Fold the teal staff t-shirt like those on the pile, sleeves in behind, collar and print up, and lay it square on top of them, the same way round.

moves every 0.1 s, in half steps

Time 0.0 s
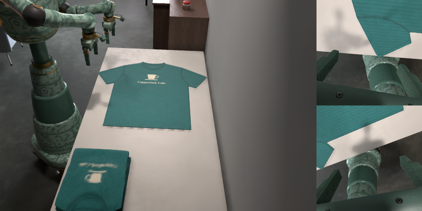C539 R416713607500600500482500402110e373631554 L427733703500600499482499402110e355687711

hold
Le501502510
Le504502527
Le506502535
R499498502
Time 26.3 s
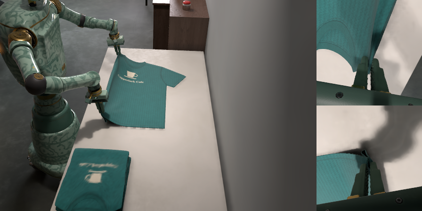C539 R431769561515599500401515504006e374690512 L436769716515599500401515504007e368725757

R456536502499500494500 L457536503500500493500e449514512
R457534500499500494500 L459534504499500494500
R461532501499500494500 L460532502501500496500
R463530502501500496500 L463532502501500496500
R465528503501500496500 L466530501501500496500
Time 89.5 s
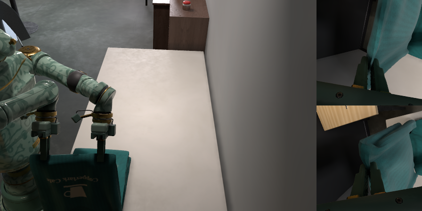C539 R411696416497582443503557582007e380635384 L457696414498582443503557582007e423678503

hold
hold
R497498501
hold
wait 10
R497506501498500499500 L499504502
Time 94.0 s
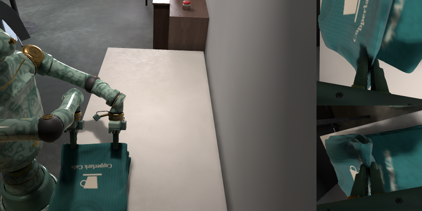C539 R413751479498589454504546588007e412680436 L459751478499589453503547588007e422723562

R501548546 L501548546
R502548544 L501548546504500501500
R500546543504500498500 L500546543504502501500
R499542540506500499500 L501540539e481520521
R499534533 L501534534503500499500
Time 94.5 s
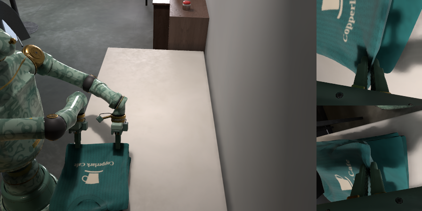C539 R413763490499590456504544590007e410690447 L460762489499590456503544590007e416728569

R501526527506498499500 L500528529506500499500
R502520523 L501520524
R501514517503500499500 L499516519503500499500
R498510513 L500510514
R499506509503500499500 L500504507503500499500
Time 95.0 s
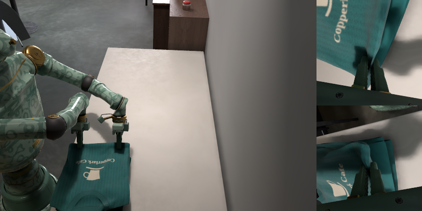C539 R413769497499591458503542591007e408694452 L460769496499591459503541591007e414730573

hold
hold
hold
R499502504504500501500 L498504503502500501500
R499504509507500500500 L497506508504500501500
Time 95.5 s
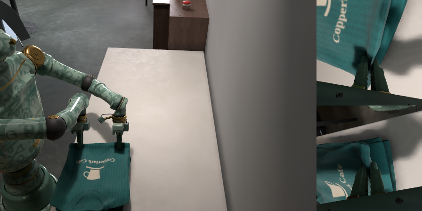C539 R413769498499591459503541591007e408695452 L460769496499591460503540591007e414730573

R499504509 L499506509504500501500
R498504506503500499518 L500502507503500499517
hold
hold
L498500499
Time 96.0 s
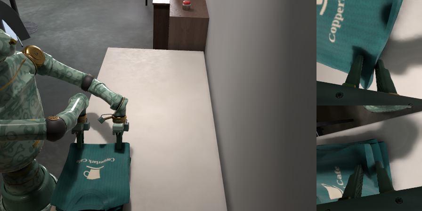C539 R413770499499593462503538593025e408696451 L460770498499592462503538592024e414730573

hold
R499498502503500499500 L499500502502500501500
R499498504504500501500 L499498504504500501503
R499496512507500500503 L499494512509500501500
R501492517512500501500 L501490517513500499500
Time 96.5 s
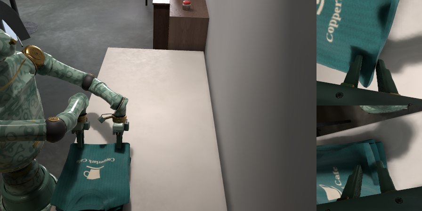C539 R413770501499594467503533594028e408696451 L460770499499594466503534594027e415729573

R500486522514500500500 L501484520513500499500
R498480521516500498500 L499478519514500500500
R500470514513500499500e504498479 L499472516514500500500
R501462510513500499503 L501462510513500499504
R498454506512500501500 L498452506512502501500
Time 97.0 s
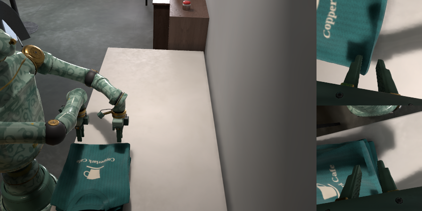C539 R413763505499598478503522597031e409696446 L460764503500597477503523597027e419723574

R500444500510500499507 L499444504512498501510
R498440484507500500500 L502440504509486501500
R498442467504502501507 L502440504505472503517
R497444457504500501500 L501442506502466504500
R498446456504500501507 L498444506502464504507
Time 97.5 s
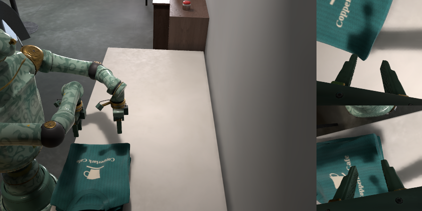C539 R413747498500599486503514599052e412687435 L460747505501599484483516597051e425711575

R498448456 L498446506503464502500
R497450455502500501506 L496448507503466502506
R497452455504500501500 L494448506502466504500
R498454453504500501506 L494450506502466504506
R499456451 L491452506504466505500
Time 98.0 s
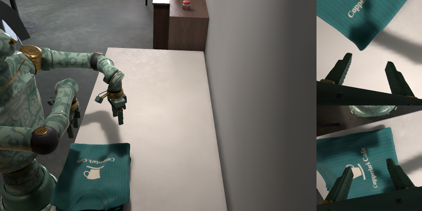C539 R413734486500599489504511599064e412679421 L459733507503599487452513587063e429699577

R499458451502500501507 L488454507504468505507
R498460453502500501500 L488456507503468502500e506462502
R498462453503500499505e487486448 L487458506503468502505
R497464450504500501500 L485460504502468504500
R499466451503500502506 L485462504502470504506
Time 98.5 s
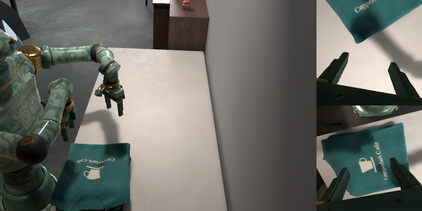C539 R413724474500600492503508600076e409674406 L456723508504600491429509570075e430688579

R499468451502500501500 L485464504502470504500
R498470453503500499505 L484466506503472502505
R498472453 L482468505503472502500
R499474454502502501505 L481470504502472504505
R498476456502500501500 L482470505502474504500
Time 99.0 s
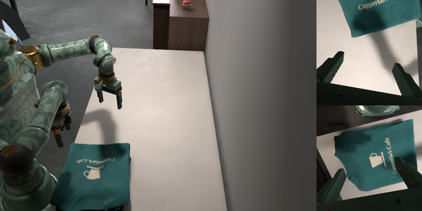C539 R413716461500600495504505600092e403670392 L452714509503600494413506549091e430677580

R498476456503500499505 L482472505502476501505
R498478456 L481474504502476501500
R498480456502500501504 L479476503502476504504
R499482458502500501500 L481478504502478504500
R499484461502500501504 L481480504503478502504
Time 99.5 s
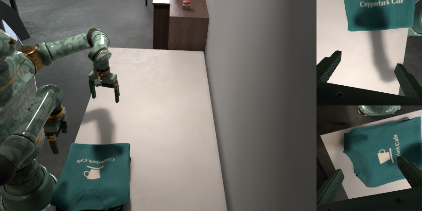C539 R413711448500600498504502600105e395667381 L447707511502600497403503526104e429669581

R498486463 L481480504502480501500
R498486463503500499503 L481480504502480501503
R499488466 L482482505501482503500
R501488467500500500503 L483486503501484503503
R499490468500502500500 L483486503502484501500
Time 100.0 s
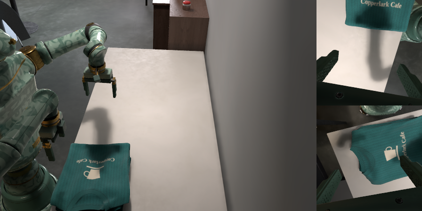C539 R413708439500600499503501600110e387666373 L442703512501600499401501510110e427662582

R499490473 L486488503502486501500
R499494483 L490492501502492501500
R499498494500500500500
hold
hold
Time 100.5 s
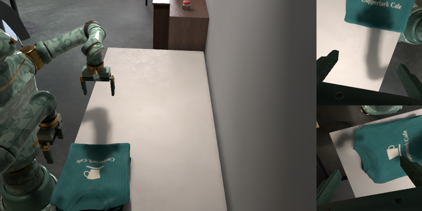C539 R413706435500600500504500600110e384665370 L440701512501600500400501503110e426660582

hold
hold
hold
hold
hold
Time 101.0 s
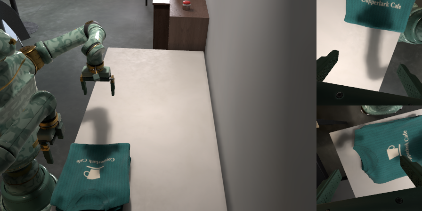C539 R413706435500600500504500600110e384665370 L440701512501600500400501504110e426660582

hold
hold
hold
hold
hold
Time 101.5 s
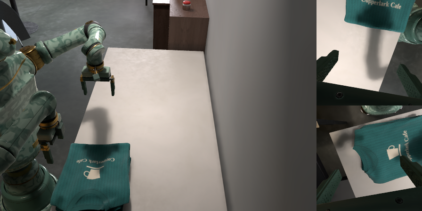C539 R413706435500600500504500600110e384665370 L440701512501600500400501504110e426660582

done
